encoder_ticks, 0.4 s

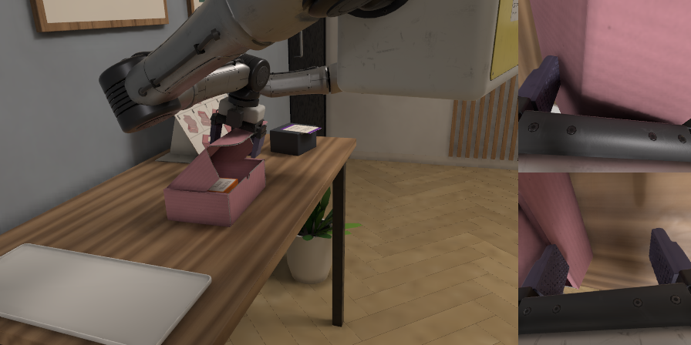R joints 50 32 -60 74 71 -83 10, 572 -211 855, -9 24 -97, 36 -90 -26, 94. L joints 64 5 -87 92 50 -95 14, 475 -70 927, 23 8 -97, -91 -32 -25, 94. Torso joints 406. Base. Camera -195 646 1207, 61 -72 -34, -78 -63 -5
2615,2413,1363,2885,2860,1109,2166,94,2778,2110,1057,3092,2621,971,2210,94,406,0,0,2048

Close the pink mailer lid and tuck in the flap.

2613,2410,1351,2887,2838,1112,2178,94,2794,2100,974,3096,2461,964,2266,94,406,0,0,2048
